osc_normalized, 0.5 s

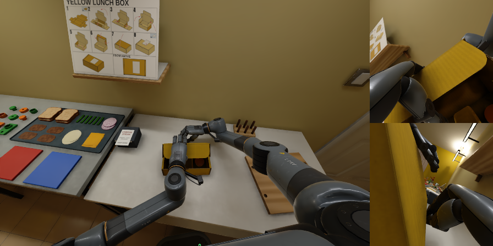R 587 -75 869, -10 59 -80, 18 80 57, 0, tips 16 40 124, 24 51 125, 6 50 124, -13 52 121. L 492 -58 939, 60 -13 -79, -79 11 -61, 96, tips 18 9 122, 29 -107 123, 6 -107 125, -18 -107 121. Base. Camera 129 -12 1508, 68 -10 -72, -15 -99 0

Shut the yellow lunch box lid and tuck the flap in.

[0.000, 0.000, 0.000, 0.000, 0.000, 0.000, 1.00, 0.000, 0.000, 0.000, 0.000, 0.000, 0.000, 0.000, 0.000, 0.000, 0.000, 0.000, 0.000, -0.198, 0.025, 0.118, 0.087, 0.725, 0.008, -1.00, -0.007, 0.007, 0.003, 0.000, 0.005, 0.006, 0.000, 0.000, 0.000, 0.000, 0.000, 0.000, 0.000, 0.000, 0.000]
